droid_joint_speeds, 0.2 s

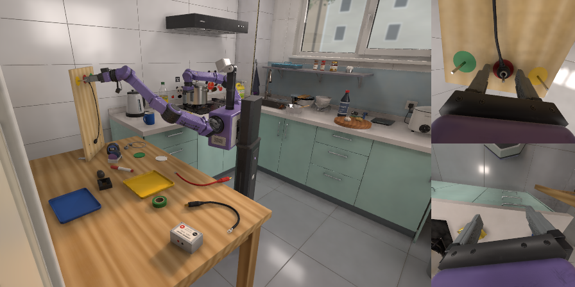R joints 145 25 60 84 99 117 -172, 477 -113 225, 0 0 -100, 0 100 0, 94. L joints 140 59 72 59 -106 -60 51, 634 628 453, 84 53 -14, -54 84 -3, 56. Torso joints 549. Base. Camera -612 1489 626, 42 -83 -37, -88 -47 3

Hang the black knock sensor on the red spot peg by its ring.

[0.00, 0.00, 0.00, -0.01, 0.00, 0.01, -0.01, 0.00, 0.17, 0.37, 0.22, 0.75, -0.08, -0.58, 0.34, 0.40, -0.003, 0.000, 0.000, 0.00]
